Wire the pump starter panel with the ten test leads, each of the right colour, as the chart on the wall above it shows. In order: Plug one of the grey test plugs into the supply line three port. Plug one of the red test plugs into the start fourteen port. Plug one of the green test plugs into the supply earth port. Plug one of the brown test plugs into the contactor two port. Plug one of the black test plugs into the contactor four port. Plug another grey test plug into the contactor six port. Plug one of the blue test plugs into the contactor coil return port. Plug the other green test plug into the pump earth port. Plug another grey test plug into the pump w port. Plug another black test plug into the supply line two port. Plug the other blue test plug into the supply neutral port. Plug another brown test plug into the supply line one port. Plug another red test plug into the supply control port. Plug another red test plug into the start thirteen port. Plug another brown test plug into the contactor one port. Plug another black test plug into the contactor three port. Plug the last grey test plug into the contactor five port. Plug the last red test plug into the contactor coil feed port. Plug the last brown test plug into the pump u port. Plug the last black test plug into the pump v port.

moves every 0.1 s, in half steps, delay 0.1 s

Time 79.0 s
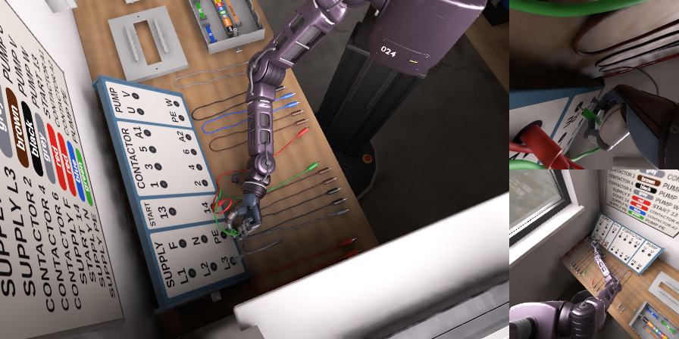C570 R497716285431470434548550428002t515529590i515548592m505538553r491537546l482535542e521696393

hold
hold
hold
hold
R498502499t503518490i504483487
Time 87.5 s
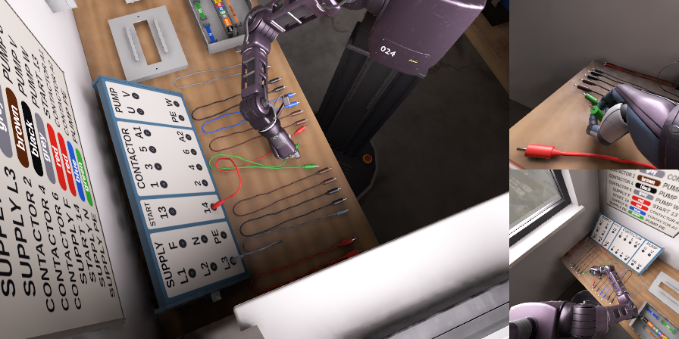C570 R545733350547586517537498407000t514536591i516542592m505538552r491536546l482535542e518693430

Rt499492500i499511499m500500504r500498505l501499502
Rt497476501i497526500m500499508r500498508l501497506
Rt497475501i497526500m500499506l501498506
Rt498480500i497520499m500500506
Rt501492499i499507500m500500504r500500502l500500502
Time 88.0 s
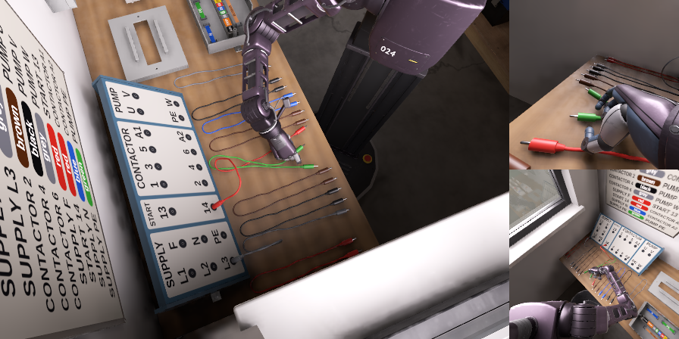C570 R545735351547587518537500407025t512514592i513567592m505537559r492534554l482532548e519694429

Rt501497499i500501500l500500501
R501498498l500500501
R501486498i500499500
R501472498
R503462499
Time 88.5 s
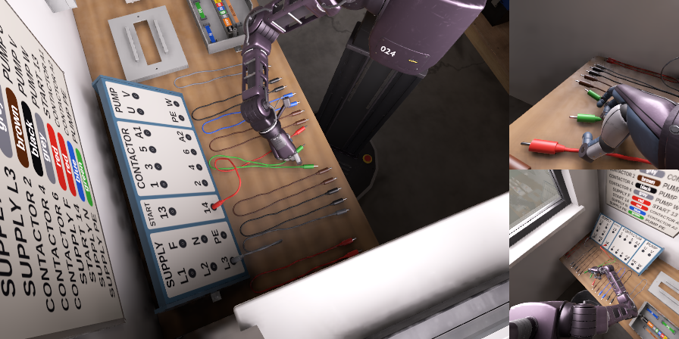C570 R545734351547587518537500407032t513509591i513570591m505537563r492534555l482532550e519694429

R498462499t500504500i500494500
R486462493t501512500i501488500e473478494
R470464487i501488500e463468487
R461464484t501507500i500497500e462468485
R461468484t501505498i501495498m500500498r500500499l500500499e468470483
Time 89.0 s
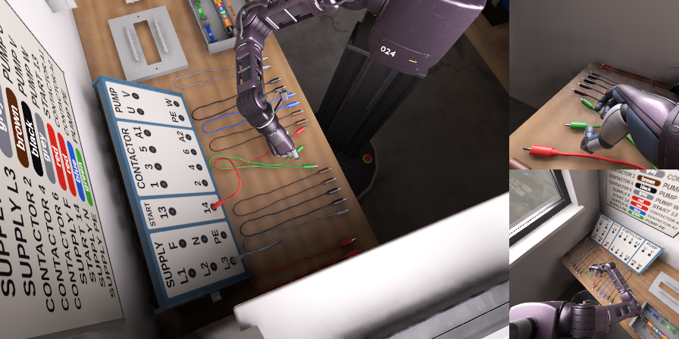C570 R540723349546587518537500407016t514520591i514559592m505537563r492534555l482532550e511687427

R476480489t500497500i500497500m500499500r500499500l500501500e481480490
R491490496t500502499i500496499
R501498498t501510496i503486494m500500499r500500499l500500499
Rt500501500i500500501m500501500r500501500l500500501
Rt500505499i500496499m500500499l501500500
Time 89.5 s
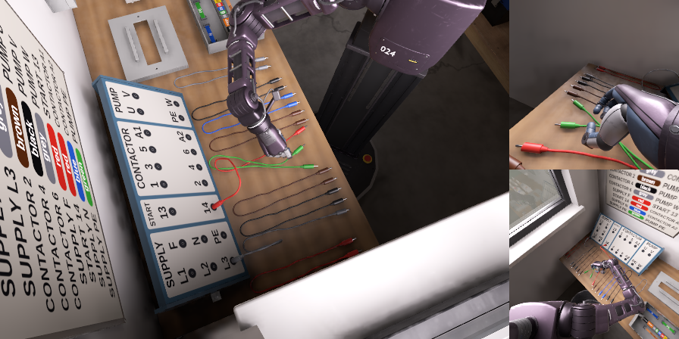C570 R536721347547587518537500407004t514526589i516549588m506536562r492534555l482533549e509685426

Rt500497502i498507503m500500501r500500501l500500501
hold
hold
R503502499
hold
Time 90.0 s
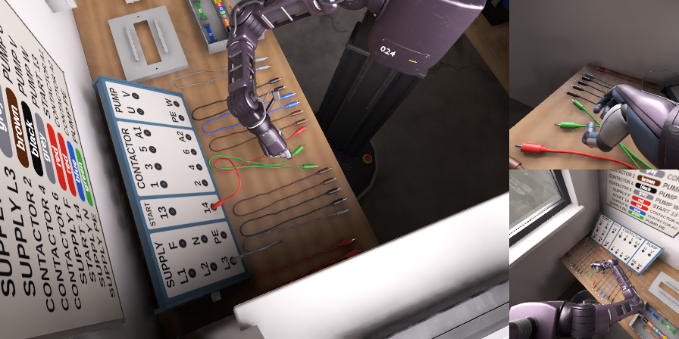C570 R537721347547587518537500407010t514524590i514555591m506537562r492534556l482533550e509685426

hold
hold
R504468498500492500500e478476493
R508442496497480498500e461456479
R512448493493462496500e463460461
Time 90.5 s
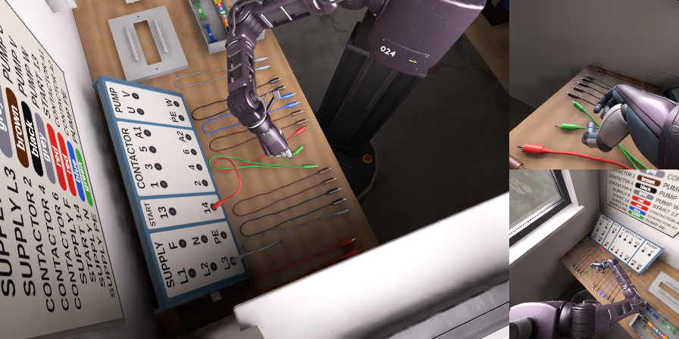C570 R537716347546587520542499409010t514524590i514556591m506537563r492534556l482533550e505681424

R513484492490452493500e478480450
R513528492492458494500e491496451
R510558492493470496500e498506463
R507550497497484498500e502506479
hold
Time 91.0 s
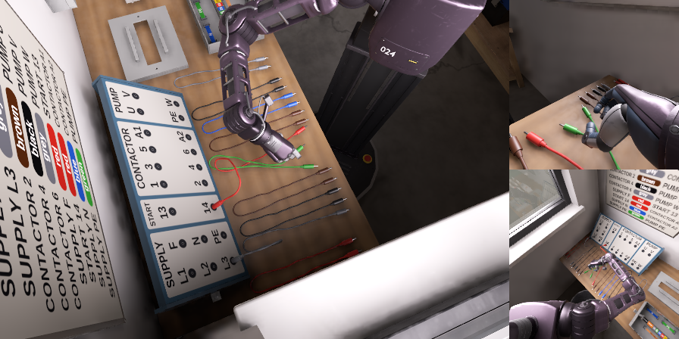C570 R539720346542586528566492426010t514524590i514556591m506537563r492534556l482533550e503679415

hold
hold
hold
hold
R519526510e500498507
R538552523e503504514
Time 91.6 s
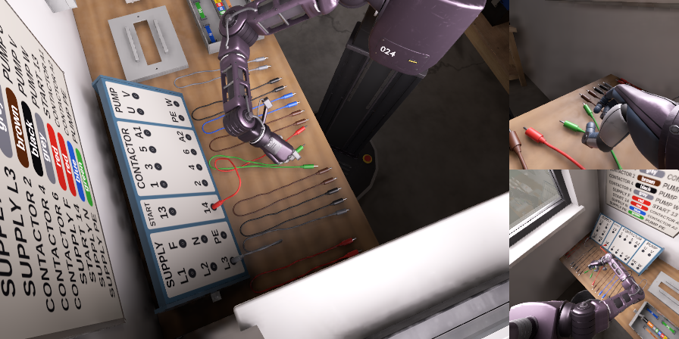C570 R539722346542586528567491426010t514524590i514556591m506537563r492534556l482533550e503679415

R543564526
R533558519
R521548512
R513538506
R506520502
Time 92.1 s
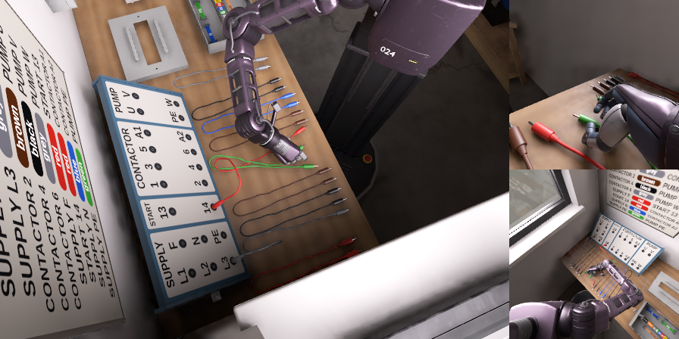C570 R547735350542586528567491426010t514524590i514556591m506537563r492534556l482533550e505683417

R502508501
hold
Rt500504500i501495500
Rt500504501
hold
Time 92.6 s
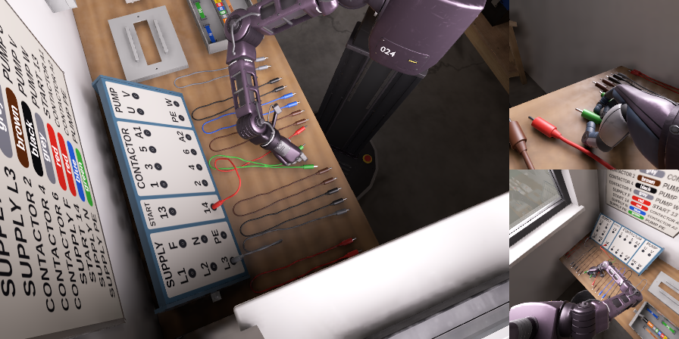C570 R547737351542586528567491426009t515524590i515555591m506537562r492534556l482533550e506684417

Ri500495500
Ri499500500
Rt500502498i501495498r500500499
Rt501513492i503486491m500500498r500500498l501500498
Rt502522486i505478484m500500497r500500497
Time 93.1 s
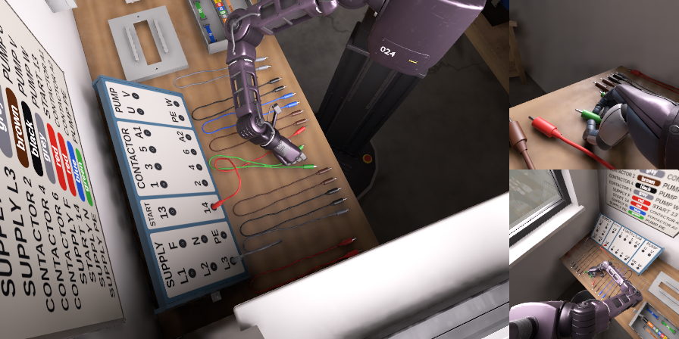C570 R547737351542586528567492426003t515528590i515550592m506537562r492534556l482533550e506684417

Rt502519489i504482488
Rt501515493i503486492m500500497r500500498l501500498
Rt501511495i502489494r500500498
Rm500500497r500500498l500500498
R501500498r500500498l500500498
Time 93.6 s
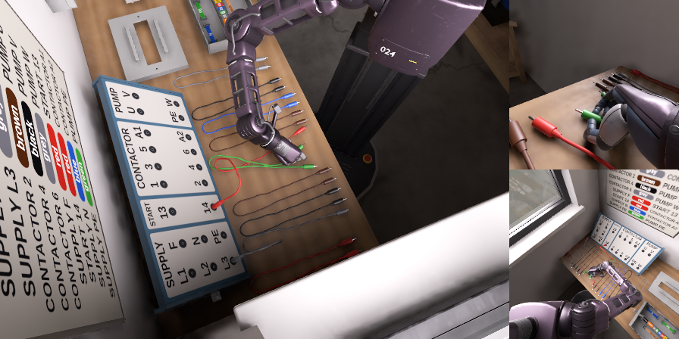C570 R547737351542586528567491426001t515529590i516548591m506537558r492534552l483533547e506684417

Ri501488494m500500497r500500498l500500498
R499492497
R497468491499496504500t501512494m500500498r500500498l500501498
R492446483496488509500
R486440474492474523500m500501498r500501498
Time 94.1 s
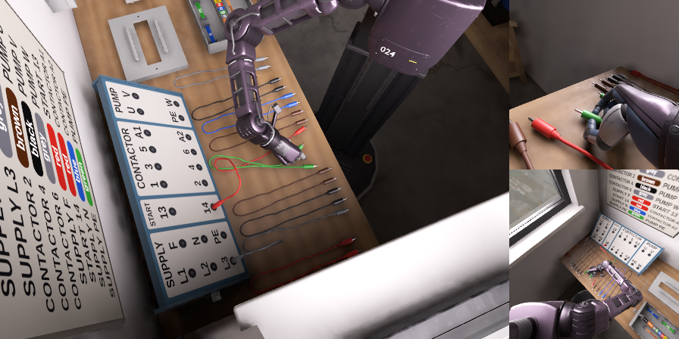C570 R547735350541587528568492427001t515529590i515548592m506537554r492533549l482533545e505683416

R483446467488462533500e477466444
R482454462486454539500e474456430
R480460461487452537500e473444425
R478466461487450537500e479442424
R478472461487450534500r499501499l500501499e484438427
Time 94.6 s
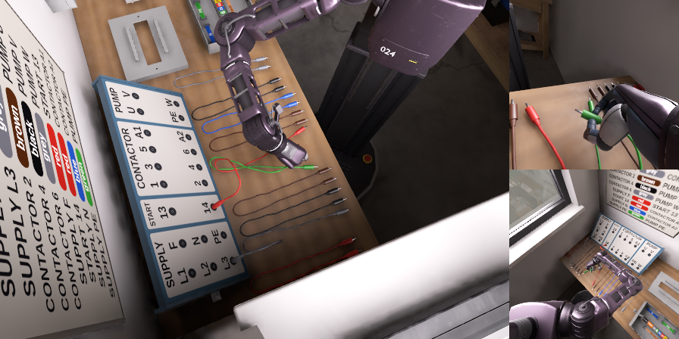C570 R540722341504596526589509456002t515529590i515548592m506538553r492534548l482534543e498670399

R479474460487450534500e490440431
R477474458486448532500e494438433
R479476460487446530500e498436438
R476478460487446527500e500436445
R474478459487446527500e503436452
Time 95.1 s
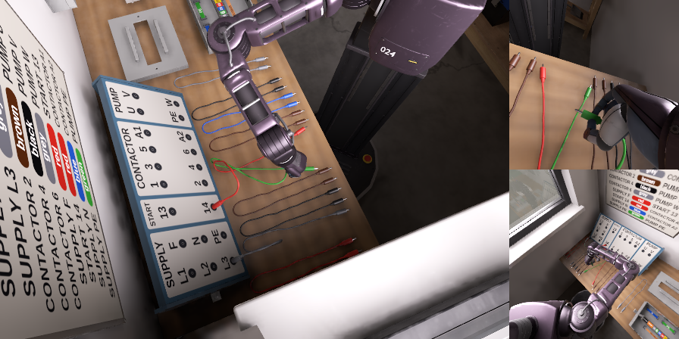C570 R534717332472595511595529492002t515529590i515548592m506538553r491535547l482535543e497658385

R474480459486444524500e506434454
R475482457486444522500e509430458
R472482455483442518500e509434468
R470482454483442515500e508450477
R467482452479442510500
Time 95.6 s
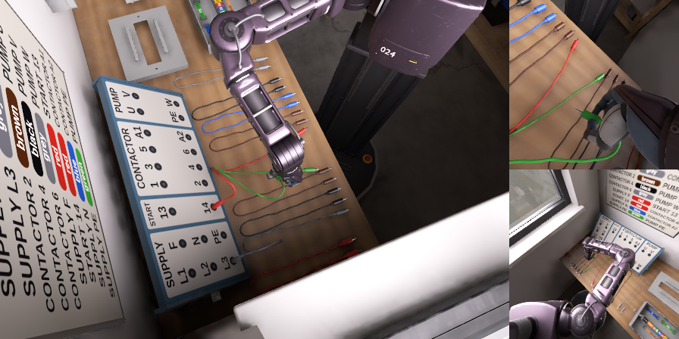C570 R526712320455587481582549530002t515529590i515548592m506538553r491535547l482535543e499642374

R467484449476444503500
R464482445472446498500
R464486445467450492500
R466488446461454486500t501514493i503487492r500501500
R468492447454462479500t501512494i502488493
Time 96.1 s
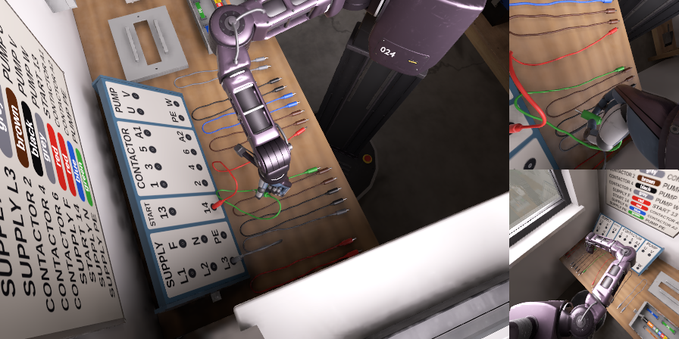C570 R518708305471578444561560552002t515529590i515548592m506538553r491535547l482535543e498640375

R471498450451470477500t502514493i503487492
R472504452446480476500t502516491i503484490
R470512454446488476500t503519489i503482487
R464526457448494480500t503521487i504480486
R459538461457498486500t503523484i505479483
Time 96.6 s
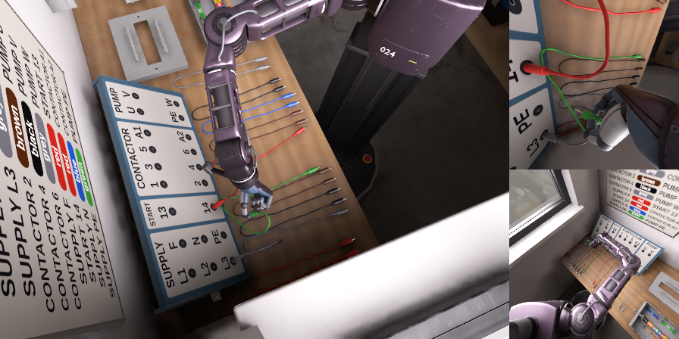C570 R510707292500550413562568539001t515529590i515548592m506538553r491536547l482535543e496650383

R459544468474500492500t504524483i506478482
R467540478
R483524489
hold
Rt503519487i505481486
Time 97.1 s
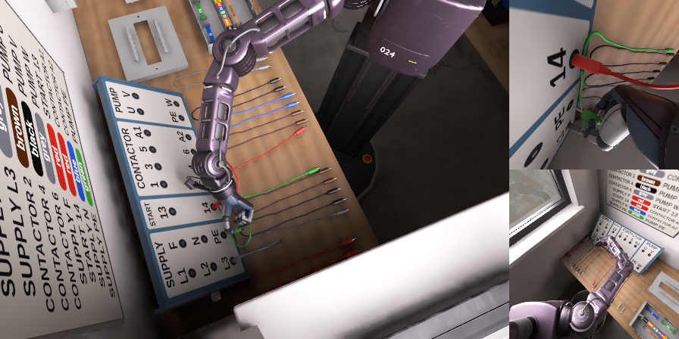C570 R501716284504532405567570526001t515529590i515548592m506538553r491536547l482535543e501663380

Rt502515491i503485490m500501499r500501499l500501499
Rt501511494i502488493
hold
Rm500499500l500499501
R502496501
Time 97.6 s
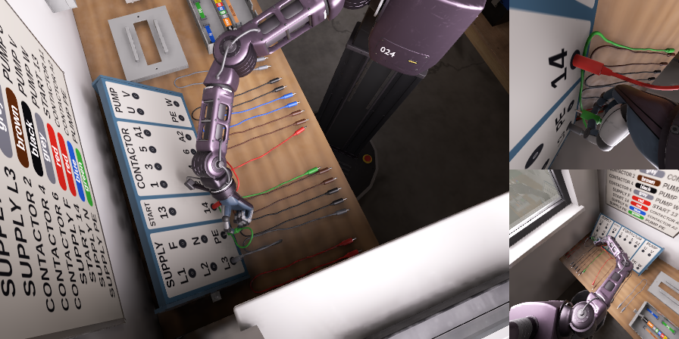C570 R501716284504532405567570526002t514529590i518548592m506539552r491537546l481536542e501663380

hold
hold
hold
hold
Rt503512494m500500501r500500501
R503502499504502498500
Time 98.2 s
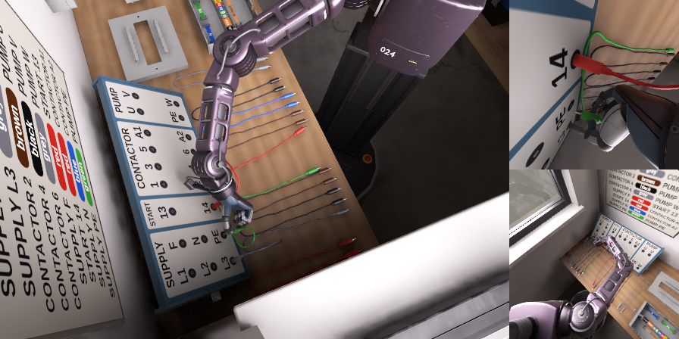C570 R501715284504532405567570526002t514528590i518548592m506538552r491537546l481535543e501663380

R503506499505504496500
R504510498508506496500
R504508498t503513493
R501504498
R498502499
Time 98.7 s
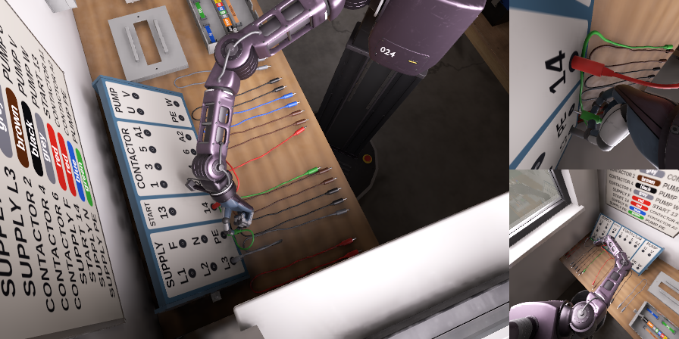C570 R501717284502536407569567527002t515528590i518548592m506538553r492537547l481535543e502663378

R497502501
R500502500
R500502500
R498502499
R497502501t504513493i500488492
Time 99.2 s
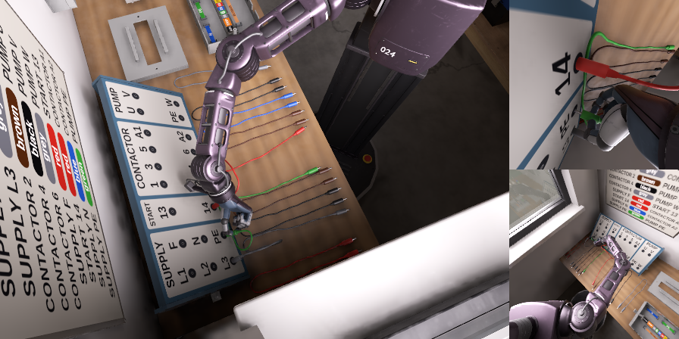C570 R500718284502536407569567527002t515528590i518548592m506538553r492537547l481535543e503663377

R497504501t504516491i500486490
R496504499t505518489i502484489
R502500501t505521486i504482488
Rt506522486i505481487
hold
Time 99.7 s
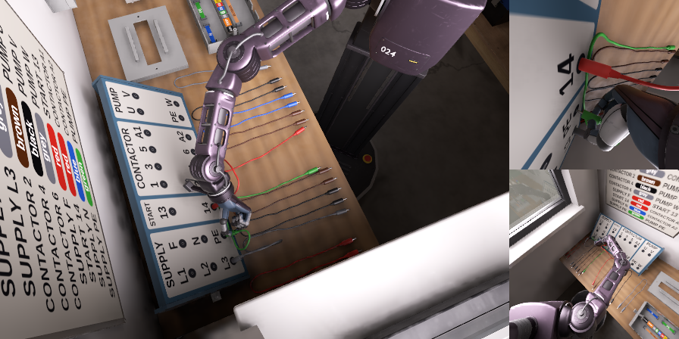C570 R500718284501535406569567527002t515528590i515547591m506538553r492537547l481535543e503664377

Rt505522485
hold
hold
R504506501t505523484i505481486
R504508501501498498500t505525482i505479484
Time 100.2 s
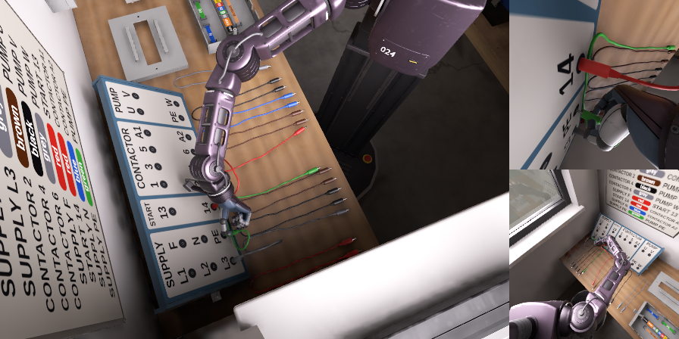C570 R500718284502535406569567527001t515528590i515547591m506538553r492537547l481535543e503663377

R503508499
R501508498
Rt506525481i505479483
R500508500
hold
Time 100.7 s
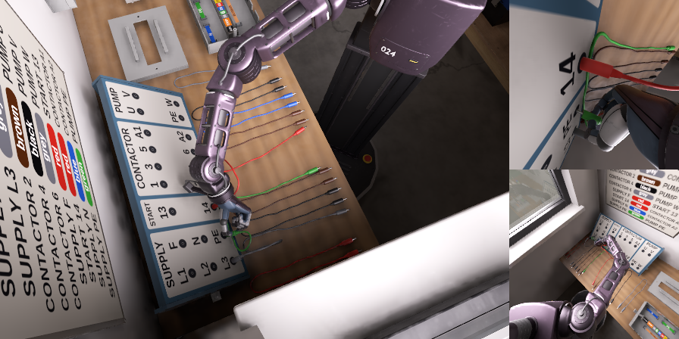C570 R500719283502535407569567527001t514529590i516547592m506538553r492537547l481535543e503664376

hold
R497506501502502501500t507526480i506478482
R496506502502502504500t507527479i506477481
R492506504502502504500
R489506505502504504500i506477480
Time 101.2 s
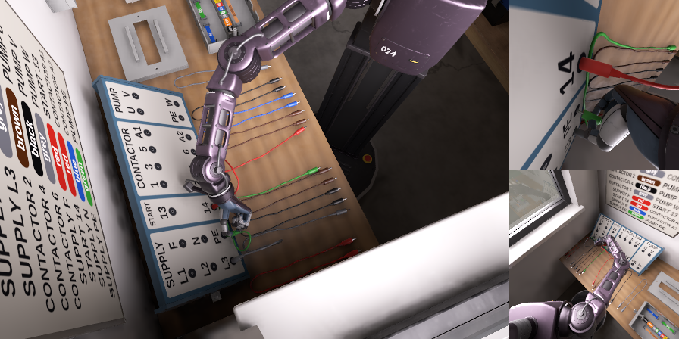C570 R500719283501536407568568527001t514529590i515547592m506538553r492537547l481535543e503664376

R484508502503506502500
R483508496505506503500
R482510495
R480512494503504502500
R478514493504504501500
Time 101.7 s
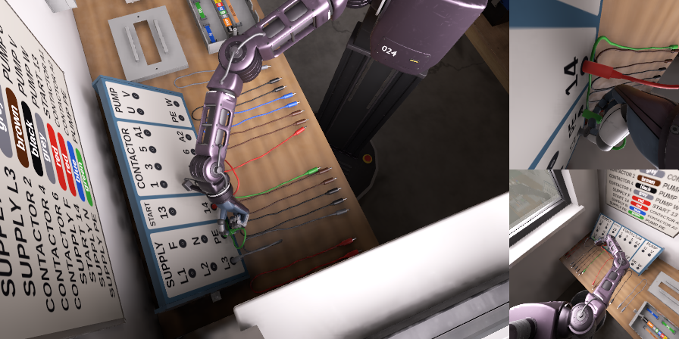C570 R498719283498538408568569527000t515530589i515549591m506538553r492537547l481535543e503663376

R475516491t506525481
R475516491503502502500
R473516490t504523483i507473479
R475516491
R479514491
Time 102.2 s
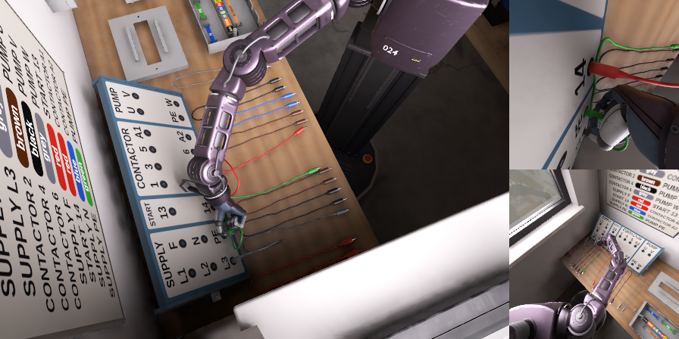C570 R496720283496540408568568527000t513533587i515552591m506538552r491537547l481535543e505663372

R495510497500500500500
R508504503497498501500
R509504504
R507504504498498499500
hold
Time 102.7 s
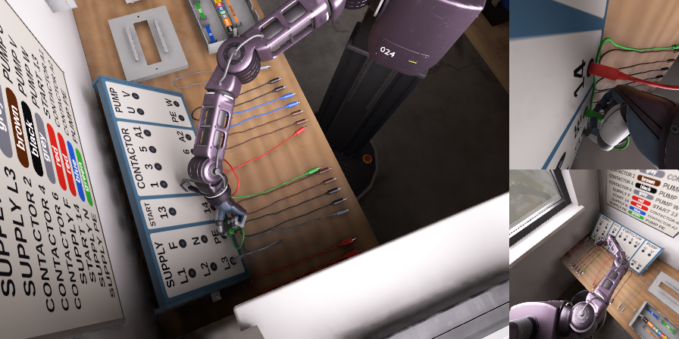C570 R496720283497539408568569526000t514532588i515551591m506538553r491537547l481535543e503663375

hold
hold
R504502501t504521485i506475481r500499500
R506502502t502511494i503485491m500499504r500498502l501499502
R508500503t501497502i500499499m500499507r500498506l501498504
Rt500492503i499505500m500501507r500498507l501498506
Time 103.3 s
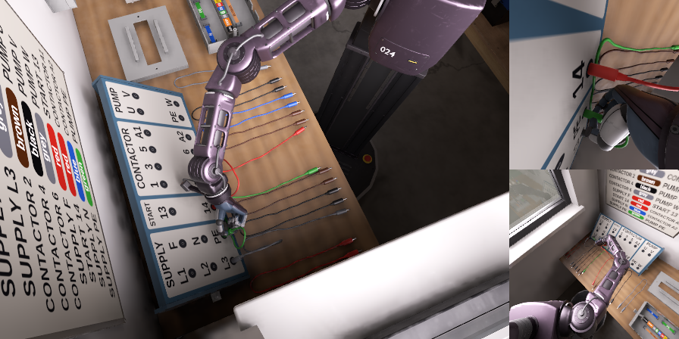C570 R497720283497538408568569526000t514531589i515550591m506537555r492535548l482534544e503663376

R506498502t501492502i499506500m500500505r500499506
R506496502t500493501i499506500m499499504r500500505
R508492506t500498499i500502500m499499504l500500501
R512484515r500500503l500500501
R528464530i500499500m500501502
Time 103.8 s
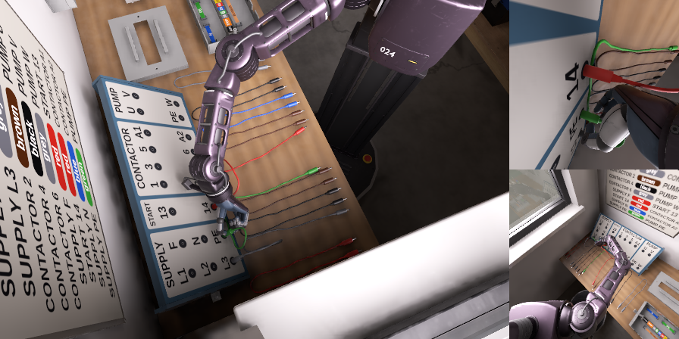C570 R498719285497539408568568527011t514523590i515556591m505536563r492534557l482532550e501662378

R542446545m500501500r500500499
R555432558
R560430566499500497500m500500499
R561432564493508486500r500500499
R557438555485516471500
